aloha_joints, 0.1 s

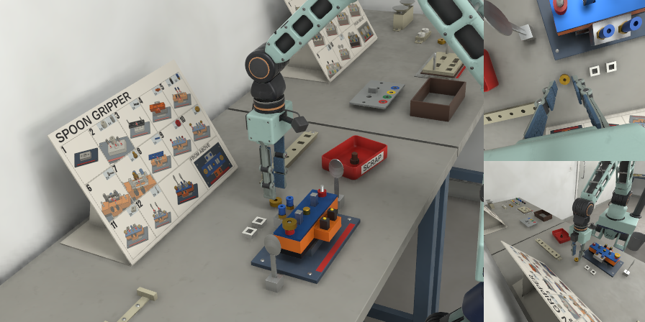R joints 5 32 -2 102 1 46 3, 521 -59 55, -1 0 -100, 19 98 0, 38. Torso joints 294. Base. Camera 122 1139 814, 32 -82 -48, -94 -32 -8
[0.094, 0.565, -0.034, 1.776, 0.026, 0.807, 0.046, 0.28, 0.294, 0.000, 0.000, 0.000]

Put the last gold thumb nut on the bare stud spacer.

[0.094, 0.571, -0.034, 1.778, 0.026, 0.800, 0.046, 0.28, 0.294, 0.000, 0.000, 0.000]
